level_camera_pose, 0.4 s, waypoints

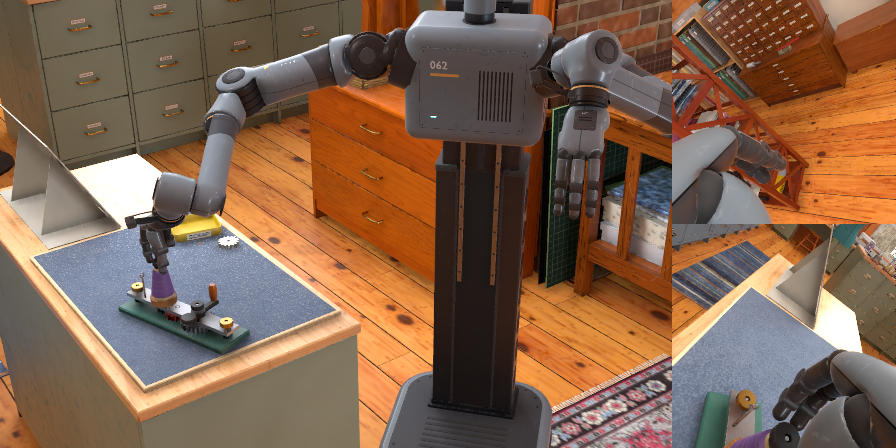R -395 940 1700, -1 100 0, -47 0 88, 42, tips 17 19 123, 26 76 125, 6 79 125, -13 40 66. L 353 650 1367, 1 100 0, 27 0 96, 96, tips 17 13 122, 29 -106 123, 6 -107 125, -18 -107 121. Base. Camera 1094, -1 45 89, 100 3 0
R401735675499600500453500588042t500500500i500500500m500500500r500500500 L588662592501600500527500596096t500500500i500500500m500500500r500500500 B500500500

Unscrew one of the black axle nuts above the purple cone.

R401734675499600500453500588040t500499500i500499500m500497500
